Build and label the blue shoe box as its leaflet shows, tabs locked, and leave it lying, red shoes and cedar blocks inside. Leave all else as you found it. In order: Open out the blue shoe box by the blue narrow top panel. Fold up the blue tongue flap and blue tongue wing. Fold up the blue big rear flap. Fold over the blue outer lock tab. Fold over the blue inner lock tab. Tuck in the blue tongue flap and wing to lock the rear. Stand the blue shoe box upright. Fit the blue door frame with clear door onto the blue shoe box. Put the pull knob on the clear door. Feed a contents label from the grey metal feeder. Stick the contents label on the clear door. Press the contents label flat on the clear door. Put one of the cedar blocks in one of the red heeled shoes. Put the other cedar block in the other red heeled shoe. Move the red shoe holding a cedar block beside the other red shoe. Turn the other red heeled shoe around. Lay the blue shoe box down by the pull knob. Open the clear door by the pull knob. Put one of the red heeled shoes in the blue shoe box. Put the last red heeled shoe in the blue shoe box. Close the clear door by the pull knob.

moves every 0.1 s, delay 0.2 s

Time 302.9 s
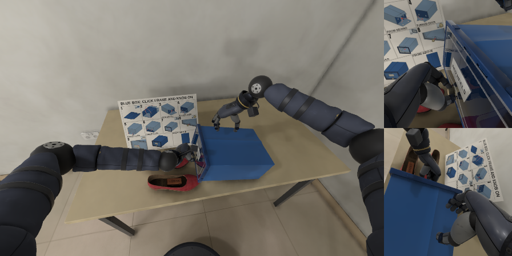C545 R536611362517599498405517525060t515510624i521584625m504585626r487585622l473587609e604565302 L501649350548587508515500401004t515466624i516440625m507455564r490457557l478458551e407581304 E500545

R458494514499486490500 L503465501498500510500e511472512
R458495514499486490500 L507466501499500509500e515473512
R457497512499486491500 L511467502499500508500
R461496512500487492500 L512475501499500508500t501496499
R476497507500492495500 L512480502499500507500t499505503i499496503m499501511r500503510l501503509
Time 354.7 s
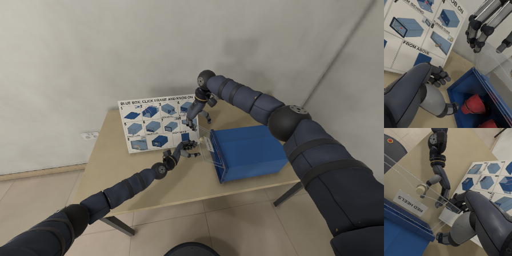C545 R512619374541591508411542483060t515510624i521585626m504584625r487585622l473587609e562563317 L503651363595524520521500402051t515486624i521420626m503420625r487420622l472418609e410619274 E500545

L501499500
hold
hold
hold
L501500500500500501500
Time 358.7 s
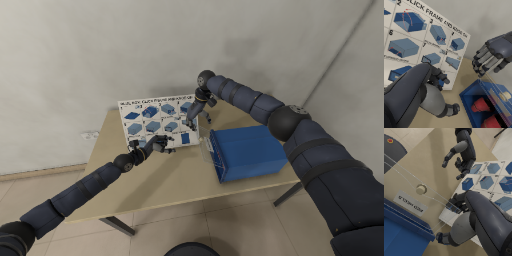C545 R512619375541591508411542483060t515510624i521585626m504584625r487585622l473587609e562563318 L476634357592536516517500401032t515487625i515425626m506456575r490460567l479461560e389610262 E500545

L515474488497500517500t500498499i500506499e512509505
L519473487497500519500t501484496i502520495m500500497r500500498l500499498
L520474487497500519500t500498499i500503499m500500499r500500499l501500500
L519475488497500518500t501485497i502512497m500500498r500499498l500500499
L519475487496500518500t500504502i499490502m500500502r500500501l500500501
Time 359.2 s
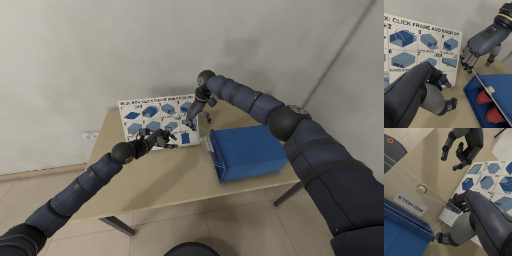C545 R512619374541591508411542483060t515510624i521585626m504584625r487585622l473587609e562563318 L482621351578561514517500402009t516472623i516440623m506456573r490460566l479461559e393614262 E500545

L520475487496500518500r500500501
L521477488496501519500t499508502
L522480491496501519500i499496501
L525485496496500519500
L528493502497500519500
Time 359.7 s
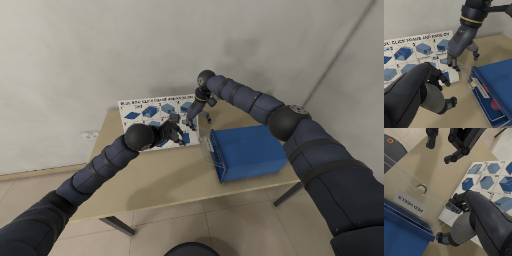C545 R512619374541591508411542483060t515510624i521585626m504584625r487585622l473587609e562563317 L492608344552585509517500401016t515475624i516432625m506456575r490460566l479461559e406610282 E500545

L531499507497500518500
L533503511496500518500e541471533
L527504510497500515500e530468528
L513502506
L502500501500500502500
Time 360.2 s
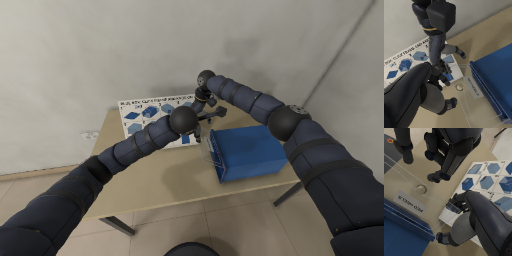C545 R512619374541591508411542483060t515510624i521585626m504584625r487585622l473587609e562563317 L507607347521598503517500401018t515476624i515431626m506456575r490460566l479461559e429598303 E500545

hold
hold
hold
hold
L501500500
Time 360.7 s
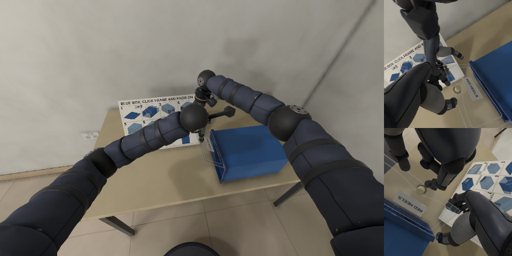C545 R512619374541591508411542483060t515510624i521585626m504584625r487585622l473587609e562563318 L509607347516599503517500402018t515476624i515431626m506456575r490460566l479461559e433594307 E500545

hold
hold
L500500500
hold
hold
hold
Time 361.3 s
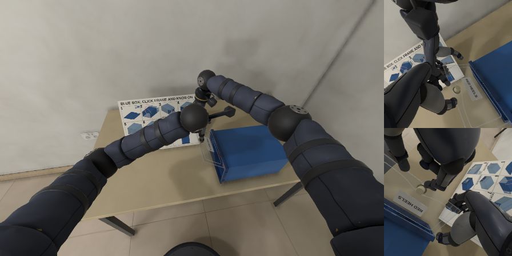C545 R512619374541591508411542483060t515510624i521585626m504584625r487585622l473587609e562563317 L509607347517599503517500402018t515476624i515431626m506456575r490460566l479461559e433594307 E500545

hold
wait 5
L504515508e495495502
L508530515500500499500e496497501
L506527512
L503516504
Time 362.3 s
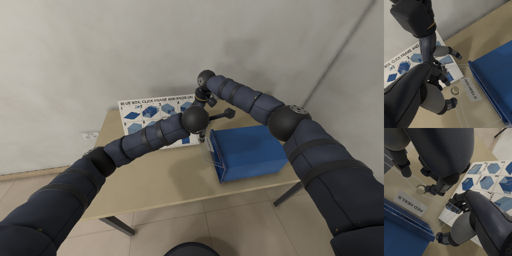C545 R512619375541591508411542483060t515510624i521585626m504584625r487585622l473587609e562563318 L510612350517599503517500402018t515476624i515431626m506456575r490460566l479461559e432593307 E500545

L501507499
hold
L500499500
hold
hold
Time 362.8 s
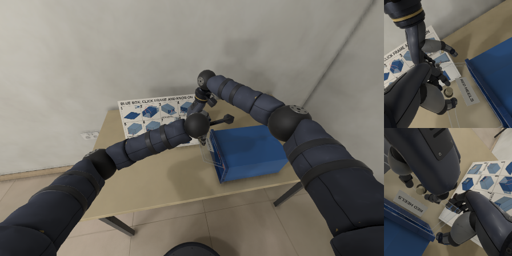C545 R512619374541591508411542483060t515510624i521585626m504584625r487585622l473587609e562563318 L511618352517598503517500402018t515476624i515431626m506456575r490460566l479461559e432595306 E500545

hold
hold
hold
hold
L499500500t500497500i500502500
Lt500494500i500506500
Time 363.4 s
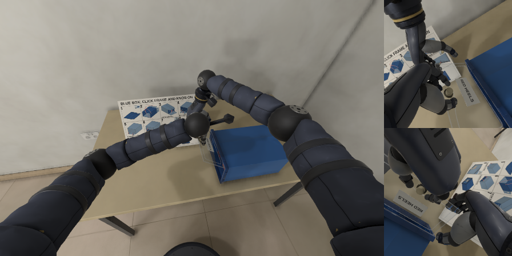C545 R512619374541591508411542483060t515510624i521585626m504584625r487585622l473587609e562563317 L511618352517598503517500402018t515476624i515431626m506456575r490460566l479461559e432594306 E500545

Lt500494500
Lt500495500i500506500
Lt500496500i501506500
Lt500495500i501506500
Lt500495500i500502500
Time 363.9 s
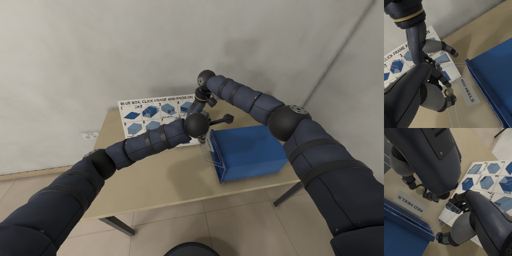C545 R512619374541591508411542483060t515510624i521585626m504584625r487585622l473587609e562563317 L511618352517598503517500402008t515469625i515437626m506456575r490460566l479461559e431594306 E500545

Lt500499500i500504499
Lt500495498i501508497m500500499r500500499l500500499
Lt501491497i502513496m500500497r500500497l501500497
Lt501488496i502513496
Lm500500497r500500497l501499497
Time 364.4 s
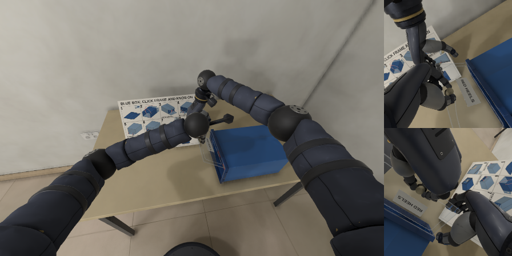C545 R512619374541591508411542483060t515510624i521585626m504584625r487585622l473587609e562563317 L511618352517598503517500402004t515467625i516440626m506456574r490460566l478461559e431594306 E500545

Lm500500497r500500497
Lm500500497r500500497l500500498
Lm500500497r500500497l500500498
hold
Lm500500497r500499497l500499498
R499500500
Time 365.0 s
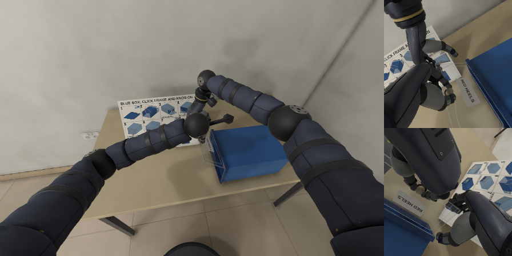C545 R512619374541591508411542483060t515510624i521585626m504584625r487585622l473587609e562563317 L511618352517598503517500402003t515467624i516441626m506456568r490460560l479460554e431594306 E500545

R496504499500501500500 Lm500500497l500499498
R491506498500502500500 Lm500500497r499499499
R487503498
R485495498
R488476498 Lm500499499r500499499
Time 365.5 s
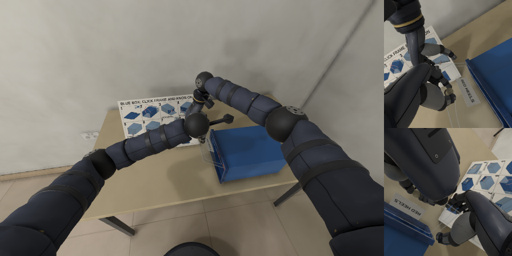C545 R509621374541591507411542484060t515510624i521585626m504584625r487585622l473587609e560564317 L511618352517598503517500402003t515467624i516441626m506456564r490459557l478459552e431594306 E500545

R495458498
R511453497500502501500
R526461496500506503500e533482499 L500500499e501500500
R538482493501510507500 L496503499500500499500e494503497
R544502488501513509500 L492508498501500497500e486506493
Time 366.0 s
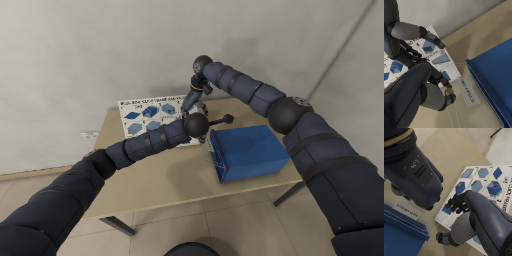C545 R509604373541591507410541487060t515510624i521585626m504584625r487585622l473587609e560557318 L511618352518598503517500402004t515467624i516441626m506455563r490458556l478459551e432595306 E500545

R546511485500515510500 L488514497501500495500
R544511486501516511500 L486519497501500494500
R544511486501515510500 L486525497501500493500
R545511485501515510500 L488529497501500492500
R545512485501515510500 L491533498502500491500
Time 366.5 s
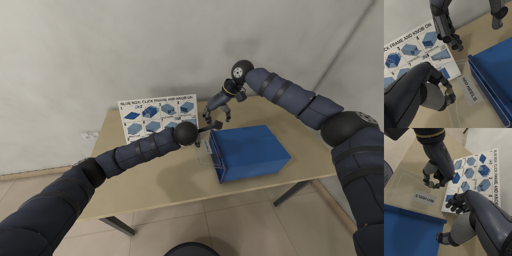C545 R532606366524597500404524512060t515510624i521585626m504584625r487585622l473587609e592562309 L506625351525597505517500402004t515467624i516441626m506455563r490458556l478459551e424599302 E500545

R545514486501515510500e544510460 L495536498502500490500
R541521487501514509500e537509461 L500536499502500490500t501491497i501510496r500499499
R534531489500511508500e527511466 L504536501502500490500t501494499i501507498r500499500
R520542494500506505500 L509535502501500490500t501493498i501508498m500500501
R507547498 L513533502501500490500t502491498e506514487
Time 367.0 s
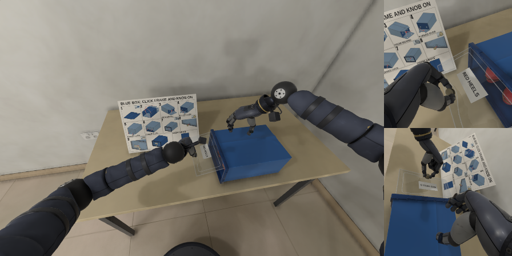C545 R554615358506600499408506539060t515510624i521585626m504584625r487585622l473587609e617568289 L503644351542590508517500402004t514467624i516441625m506455563r490457556l478459551e414609289 E500545

R500537500 L517530503502500491500t502490497i502510497e511513490
R499522500 L519527504502500491500t502489497i502511496m500500499
R500514500 L521522504502500491500i502511496
R500511499 L522518504502500492500
R499507500 L521514503501499494500t501489496r500500499
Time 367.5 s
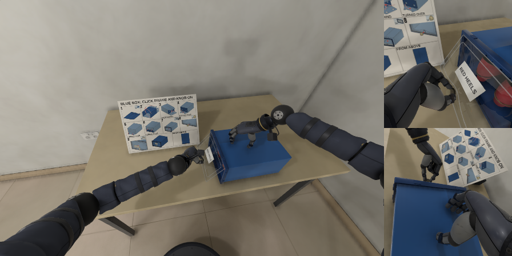C545 R558634357503600498409503542060t515510624i521585626m504584625r487585622l473587609e620576283 L513660352558581510517500401003t516467624i516442625m506455563r490457556l478459551e418617282 E500545

R500503500 L518510503501499495500
L515508503500500496500
Ri499501500 L512506502500500497500
L509504502500500497500
L508504502500500498500
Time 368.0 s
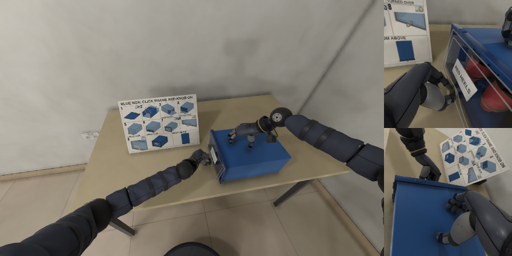C545 R558635358502600499409503542059t515510624i521584625m504584625r487585622l473587609e620577284 L523665354567574512517500401003t516466624i517442625m506455563r490457556l478459551e428622280 E500545

L508504501500500499500
L508504501500500499500e507501502
Ri500502500 L508503501e506500503
L507503501e507500502
L507503501e507500501
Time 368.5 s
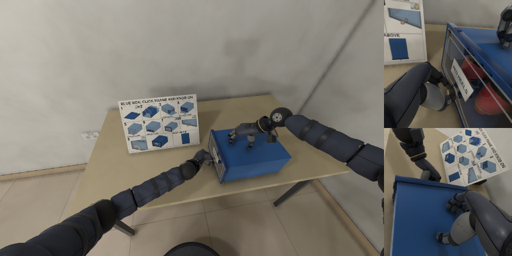C545 R558635358502600499409503542059t515510624i521583625m504584625r487585622l473587609e620577284 L527666355570571513517501401003t516466624i517442625m506455563r490457556l478459551e432623280 E500545

Le505500501
hold
Ri501503500
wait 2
Ri501503500
hold
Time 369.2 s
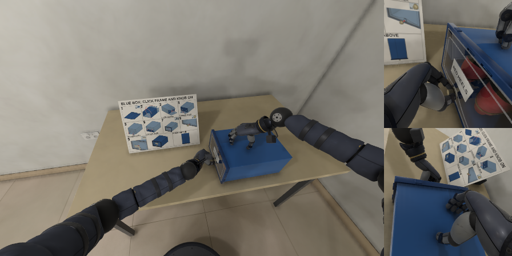C545 R558635358502600499409503542060t515510624i521584625m504584625r487585622l473587609e620577284 L528666355570571513517501401003t516466624i516442625m506455563r490457556l478459551e433623280 E500545

hold
hold
Ri500502501
hold
Lt499490497
hold
hold
hold
hold
Ri500502499
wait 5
Rm501500501
Ri500501501
hold
hold
Rm500501500
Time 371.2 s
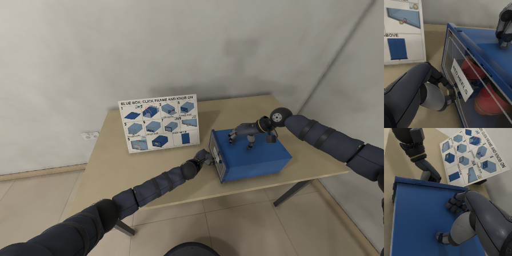C545 R558635358502600499409503542060t515510624i521585625m504584625r487585622l473587609e620577284 L528666355570571513517501401003t516466624i516442625m506455563r490457556l478459551e433623280 E500545

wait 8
Ri500500499
hold
hold
L504503500
hold
Rm499500500
Ri500500501
hold
hold
Ri501500500
Rm501500500
hold
hold
hold
hold
hold
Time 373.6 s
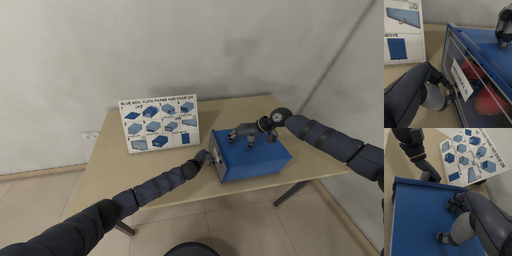C545 R558635358502600499409503542060t515510624i521584625m504584625r487585622l473587609e620577284 L528666355570571512517501401003t516466624i516442625m506455563r490457556l478459551e433623280 E500545

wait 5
Lt499493498i501507498
Lt500498500i500502500
Ri500500501 Lt500501500i500499500
Lt500502500i500497500
Lt500504500i500496500
Lt500506500i500493500m500500501r500500501l500500501
Lt500512500i499486500m500501505r500500503
Lt500511500i499485500m500501504r500501503l500502505
Ri500501499 Lt499510500i498486500m500502508r500502506l500501503
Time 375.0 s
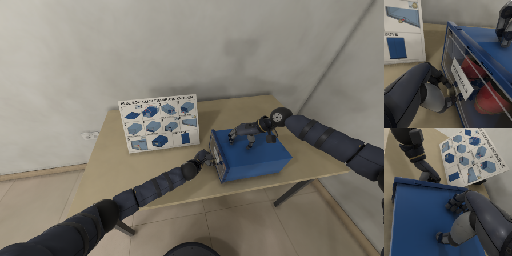C545 R558635358502600499409502542059t515510624i521584626m504584625r487585622l473587609e620577284 L528667355569571512517500401011t516472624i516438625m506455563r490457556l478459552e433623280 E500545

Lt500507500i499491500m500501507r500501504
Lt500503500i499493500m500500506r500502505l501501505
Lt501496500i501500500r500501504
R501499500 L499496500t501490500i501507500m500499500r500500502l501500502
R501489500 L490485499t502486499i502512500m500500497r500499498l500500498
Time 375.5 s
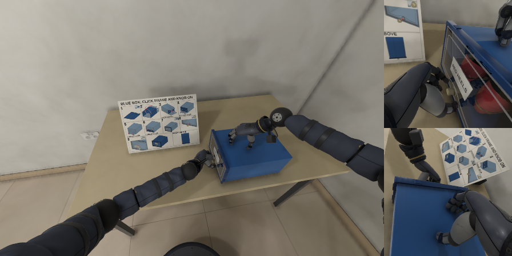C545 R558635357502600499409503542060t515510624i521585625m504584625r487585622l473587609e620577283 L528667355569571512517500401029t514483624i514420625m506457573r490460564l479461558e433623280 E500545

R500475500 L482473498t501488498i501511499r500500497l501500497
R499461499i500499500 L480462497t500505501i500500501m500501500r499500500l501500500e472489506
R499453499 L482455496m500500502r500500502l500500502e473486509
R500451500 L483452497r500500502e476485510
R500458500 L486458498t500503500m500500502r500500502l500500502e481486509
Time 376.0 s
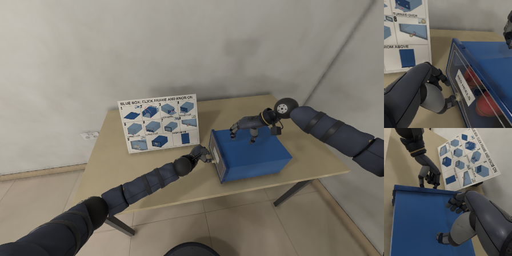C545 R558623357503600499409503542060t515510624i521585625m504584625r487585622l473587609e621573283 L521653354569571512517500401015t515473624i516430625m507457572r490460564l479461557e424620281 E500545

R500476500 L493477499l500500501e490491506
hold
L500500500
hold
hold
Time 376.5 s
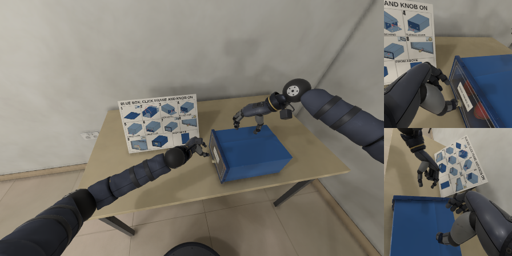C545 R558608357503600498409503542060t515510624i521584625m504584625r487585622l473587609e622567284 L517639353569571512517500401021t515479624i515428626m507457574r490460566l479461560e416615284 E500545

L490491491t500502500i500499500
L480481482t500510500i500490500
L476477478t500512500i500488500
L477477478t500509500
L478477479e474489492
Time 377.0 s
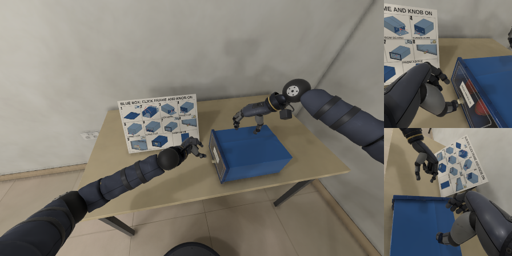C545 R558609357503600498409503542060t515510624i521584625m504584625r487585622l473587609e621567284 L511634348569571512517500401030t515484624i515422626m507457574r490460566l479461560e411614282 E500545

L480480481e476489492
L487488488e485493495
Le495498498
hold
hold
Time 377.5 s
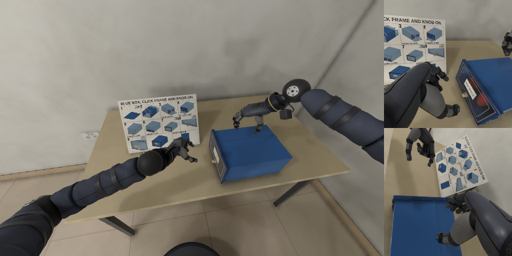C545 R558608357503600498409503542060t515510624i521584625m504584625r487585622l473587609e622567285 L501624339569571512517500401039t515491624i515416626m507457574r490460566l479461560e399609278 E500545

hold
hold
hold
hold
hold
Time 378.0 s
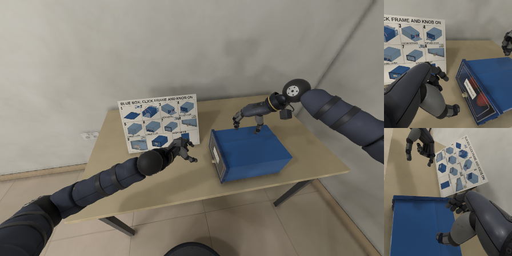C545 R558609357503600498409503542060t515510624i521584625m504584625r487585622l473587609e621567284 L501624339569571512517500401039t515491624i515415626m507457574r490460566l479461560e399609278 E500545

hold
hold
hold
hold
hold
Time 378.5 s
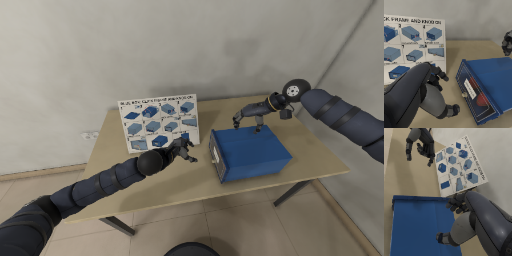C545 R558609357503600498409503542060t515510624i521584625m504584625r487585622l473587609e621567284 L501624339569571512517500401039t515491624i515415626m507457574r490460566l479461560e399609277 E500545

done
